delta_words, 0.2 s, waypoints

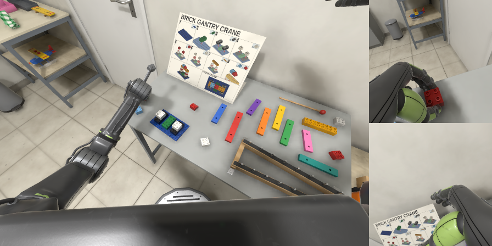R 248 81 358, -52 49 70, 82 5 57, 96, tips 15 -12 123, 21 106 124, 4 106 125, -13 107 122, -28 104 102. L -210 541 513, 19 91 37, 89 1 -46, 26, tips 15 -27 124, 24 -67 126, 7 -68 125, -10 -40 62, -21 -40 56. Base. Head -3 57. Camera 1358, 0 84 54, 100 0 0

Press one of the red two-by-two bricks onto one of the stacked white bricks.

R right 0 tipaway 0 L right 1 near 1 tipaway 0 close 15t503471490i498516495m499513496r500500498l501500498 B500500500 E501500
